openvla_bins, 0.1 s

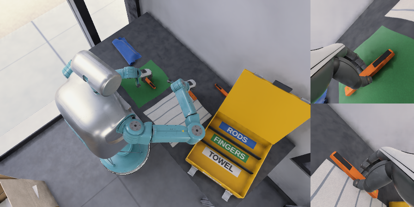R 217 -86 1396, 7 42 91, 79 -57 20, 17, tips 15 30 124, 20 62 125, 4 61 126. L -55 -166 1502, 6 37 93, -78 60 -19, 17, tips 16 -28 124, 21 -60 125, 4 -60 126. Base. Camera 1339, -4 -39 -92

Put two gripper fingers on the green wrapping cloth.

128 128 128 128 128 128 6 128 128 128 128 128 128 128 128 128 128 128 129 128 128 128 6 128 128 128 128 128 128 128 128 128 128 128 128
